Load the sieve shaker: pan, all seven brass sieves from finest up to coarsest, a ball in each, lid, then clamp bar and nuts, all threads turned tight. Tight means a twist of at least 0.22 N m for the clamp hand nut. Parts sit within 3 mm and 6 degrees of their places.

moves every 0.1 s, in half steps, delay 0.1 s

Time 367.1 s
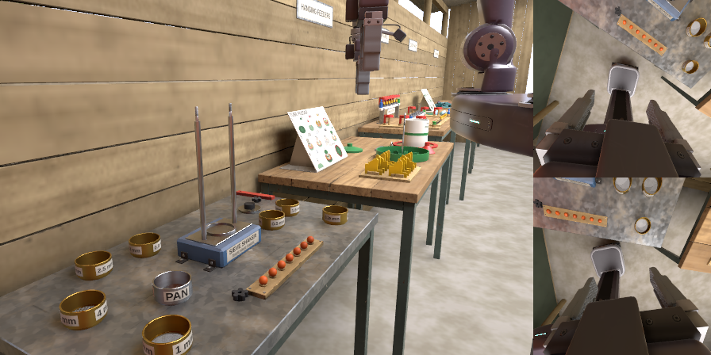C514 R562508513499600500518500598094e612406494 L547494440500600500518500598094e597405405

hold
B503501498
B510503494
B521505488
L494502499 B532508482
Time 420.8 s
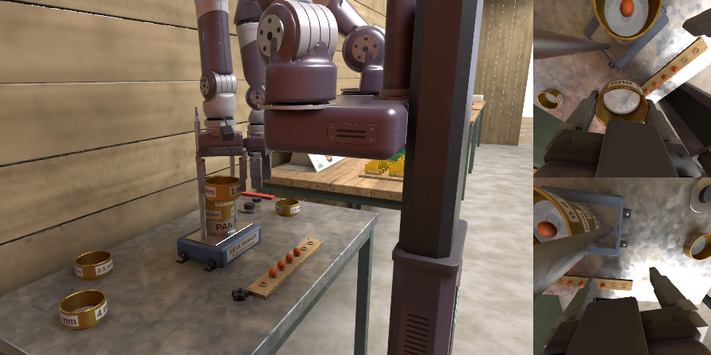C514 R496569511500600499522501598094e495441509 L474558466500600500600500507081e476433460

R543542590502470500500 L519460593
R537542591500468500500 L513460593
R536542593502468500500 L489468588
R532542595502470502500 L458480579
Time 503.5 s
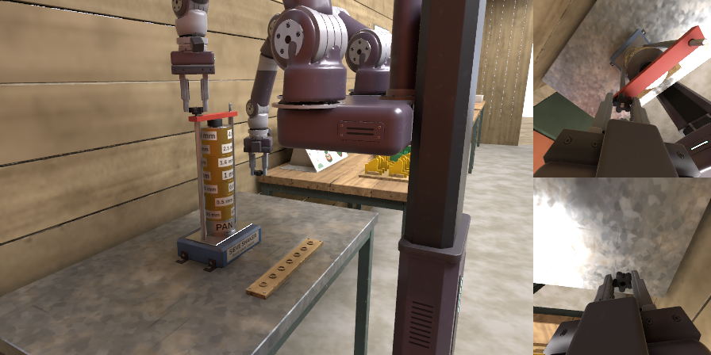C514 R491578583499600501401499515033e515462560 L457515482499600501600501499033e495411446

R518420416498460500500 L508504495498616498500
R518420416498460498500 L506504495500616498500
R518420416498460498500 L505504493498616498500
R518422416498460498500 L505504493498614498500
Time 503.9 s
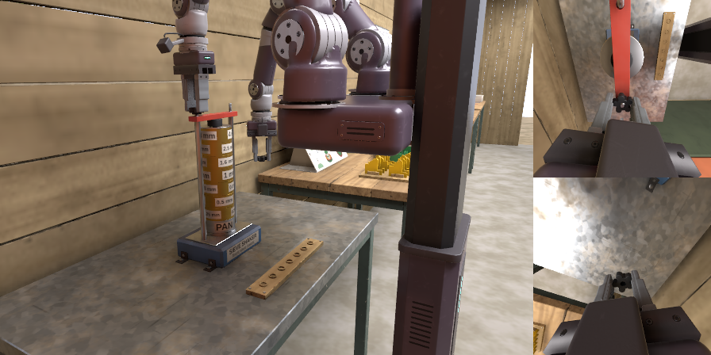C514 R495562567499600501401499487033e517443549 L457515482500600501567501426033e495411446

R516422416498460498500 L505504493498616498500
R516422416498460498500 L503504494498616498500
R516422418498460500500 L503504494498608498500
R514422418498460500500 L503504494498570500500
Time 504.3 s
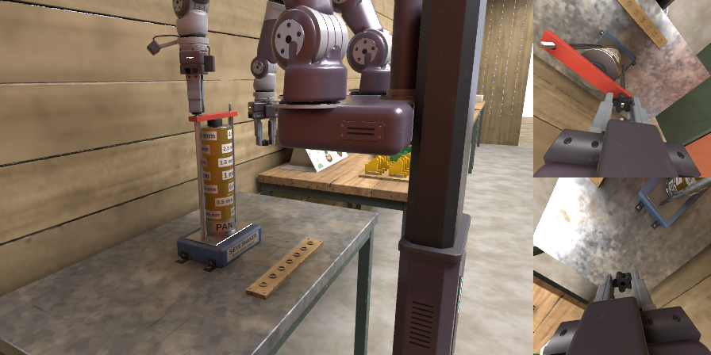C514 R498546549500600501409500460033e522427535 L458515482500600501491501400033e495411446

R512422418498460498500
R506422419498460498500
R498422422498460498500
R484422425498460498500
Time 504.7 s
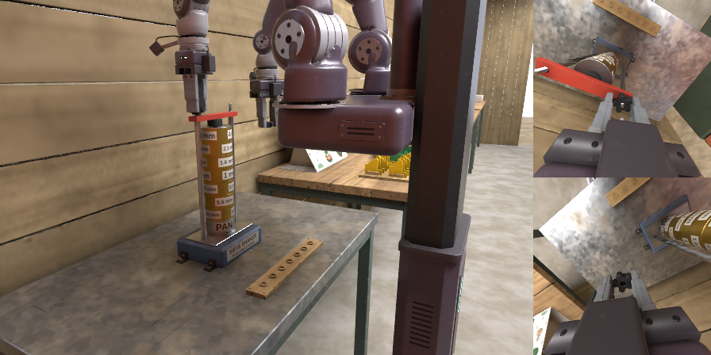C514 R499530533499600501424500435033e533415520 L458515482500600501471500404033e495411446

R473424430498460498500
R468436445498466500500
R472454459498476500500
R484474478498486500500
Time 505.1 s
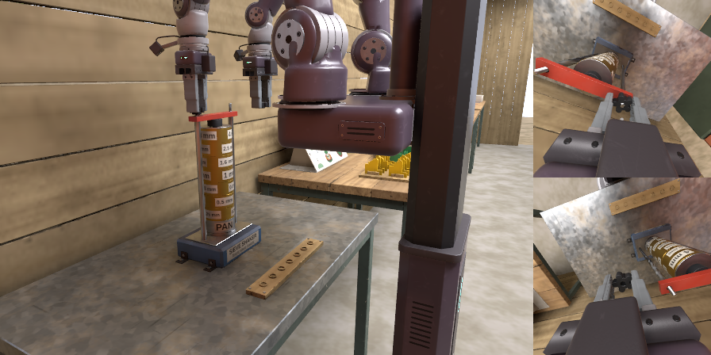C514 R494515520500600501442500418033e541409511 L458515482500600501471501404033e495411446

R493490491
hold
hold
L502504496498500498513
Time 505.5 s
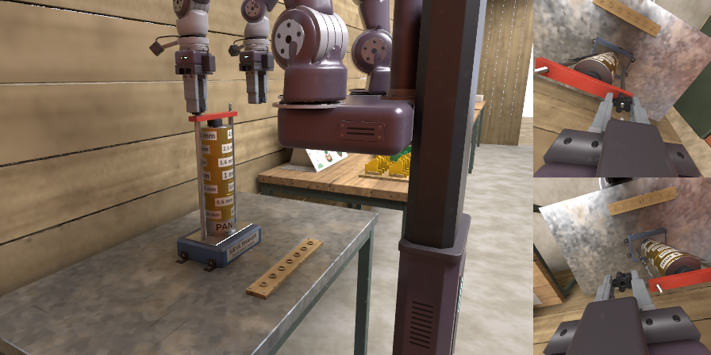C514 R493513519500600500446500416033e542408510 L458515482500600501471500404033e495411446

hold
hold
hold
L502498500500494502500
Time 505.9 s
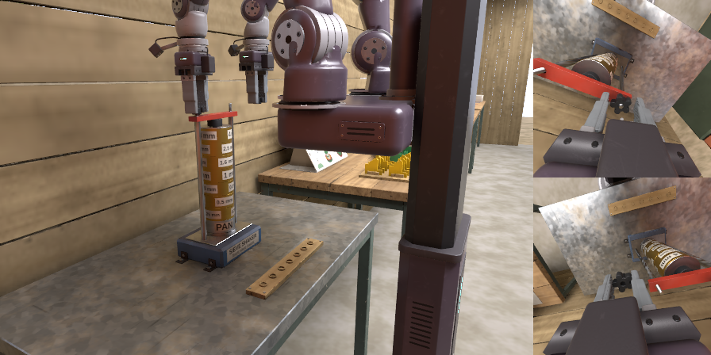C514 R492513518500600500446500416033e542408510 L458516481501600500471500404046e495412446

L502498500500454502500
L502500498500412500500
L500500498500388500500
L500500500500384500500
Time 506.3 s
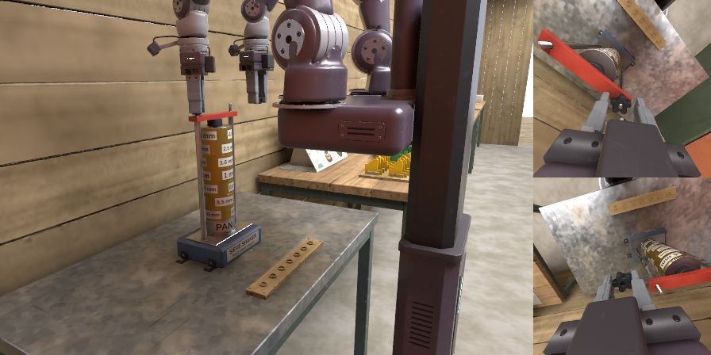C514 R493513518500600500446500416033e542408510 L458516481500600500512500401046e495412446

L500500500500384502500
L502500500498386500500
L502498500498386500500
L502498500500384500500
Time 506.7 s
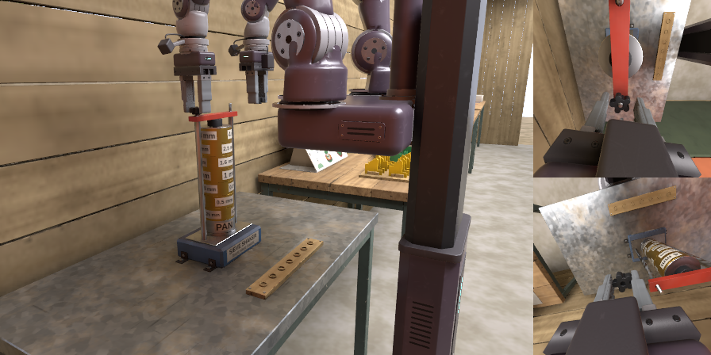C514 R493513518500600500446500416033e542408510 L458516481500600500582500443046e495412446

L500500500500384502500
L500500500500384500500
L502500500500384500500
L502500500500384500500
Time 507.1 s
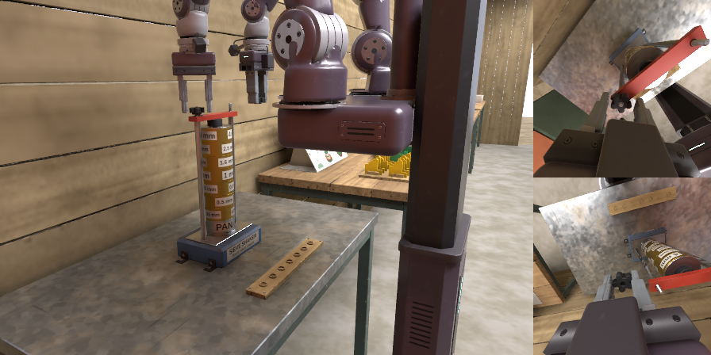C514 R493513518500600500446500416033e542408510 L458515481500600500597500523046e495412446

L502500500500384500500
L500498500500386500500
L500498500498386500500
L500500500498384500500
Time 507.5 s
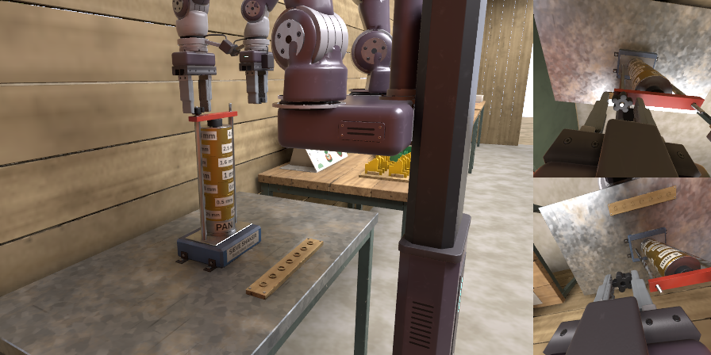C514 R492513518500600500446500416033e542408510 L458515481500600500548500588046e495412446

L502500500500384502500
L502500498500384502500
L502500498500384500500
L500500500500384500500
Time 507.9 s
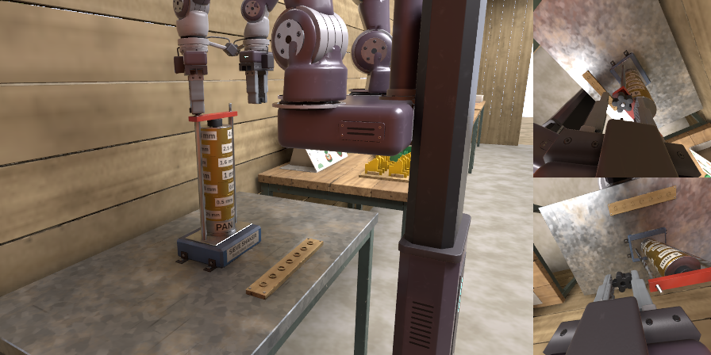C514 R493513518500600500446500416033e542408510 L458515481500600500467500594046e495412446

L500500500500386502500
L502500500500386502500
L502498500500384500500
L502498500500392500500
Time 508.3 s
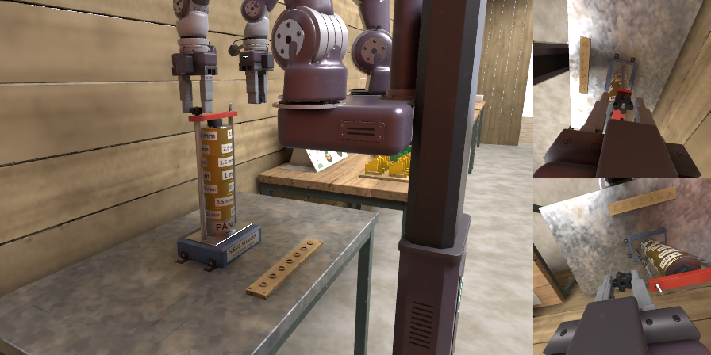C514 R492513518500600500446500416033e542408510 L458516481500600500408500539046e495412446

L500500500500432500500
L502500498500474500500
hold
L502500500500500500476
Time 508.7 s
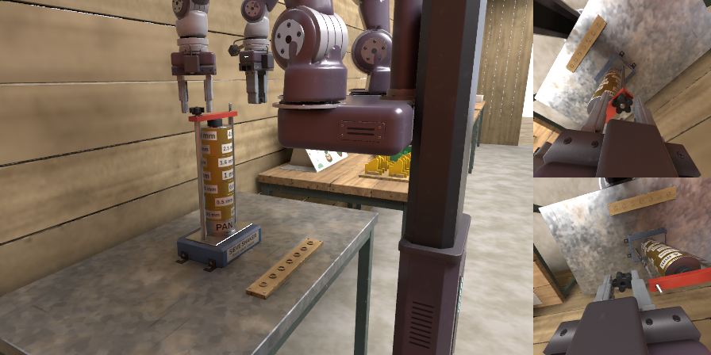C514 R492513519500600500446500416033e542408510 L458515481500600500400500498046e495412446

hold
L502500500
hold
L502500500500508500500
L502500500500546500500
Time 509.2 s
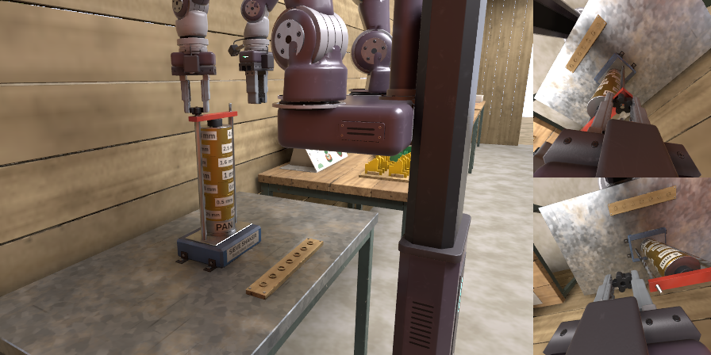C514 R492513518500600500446500416033e542408510 L458515481500600500400500498033e495412446

L502500500500590500500
L502500500500612500500
L504500500500616500500
L504500502500616500500
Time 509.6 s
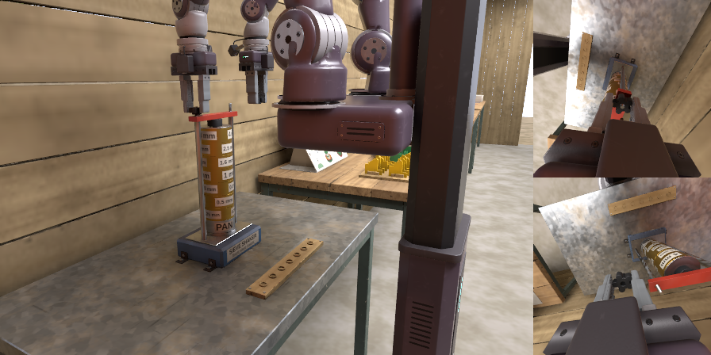C514 R492513518500600500446500416033e542408510 L457515481500600500413500549033e495412446

L504500502500616498500
R504498500 L506500501500616498500
L506500499500616498500
L508500499500616498500
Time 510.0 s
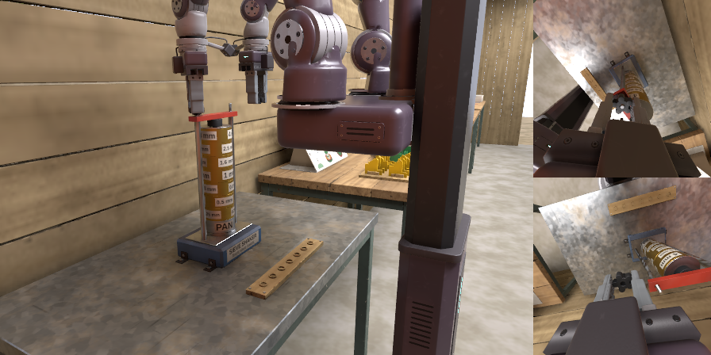C514 R492513518500600500446500416033e542408510 L457515481499600500478500597033e495412446

L508500499500616498500
L508498499500618498500
L508498497500616498500
L508498497500616498500
